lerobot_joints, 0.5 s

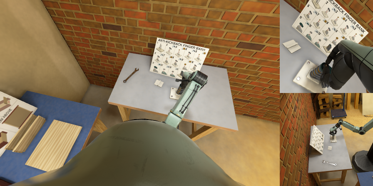R joints 33 24 91 14 -80 -20, 645 -287 980, 0 1 -100, 98 -18 0, 3, tips 22 40 128, 24 71 131, 8 52 79, -13 50 71. Torso joints 743. Base. Camera 99 3 1709, 53 3 -85, 5 -100 0
{"j1.pos": 32.9, "j2.pos": 23.9, "j3.pos": 90.8, "j4.pos": 13.8, "j5.pos": -80.2, "j6.pos": -20.3, "grip.pos": 2, "thumb_x.pos": 22.4, "thumb_y.pos": 40.0, "thumb_z.pos": 127.8, "index_x.pos": 24.0, "index_y.pos": 71.3, "index_z.pos": 130.9, "middle_x.pos": 8.2, "middle_y.pos": 52.2, "middle_z.pos": 78.5, "ring_x.pos": -13.3, "ring_y.pos": 49.6, "ring_z.pos": 70.8, "t1.pos": 743.4, "forward.pos": 0.0, "left.pos": 0.0, "turn_left.pos": 0.0}

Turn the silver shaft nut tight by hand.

{"j1.pos": 23.2, "j2.pos": 22.0, "j3.pos": 93.6, "j4.pos": -16.5, "j5.pos": -82.2, "j6.pos": 25.3, "grip.pos": 0, "thumb_x.pos": 23.0, "thumb_y.pos": 48.7, "thumb_z.pos": 123.7, "index_x.pos": 25.6, "index_y.pos": 61.1, "index_z.pos": 125.5, "middle_x.pos": 8.2, "middle_y.pos": 53.2, "middle_z.pos": 76.6, "ring_x.pos": -13.3, "ring_y.pos": 51.4, "ring_z.pos": 67.0, "t1.pos": 743.4, "forward.pos": -0.1, "left.pos": 0.0, "turn_left.pos": 0.0}
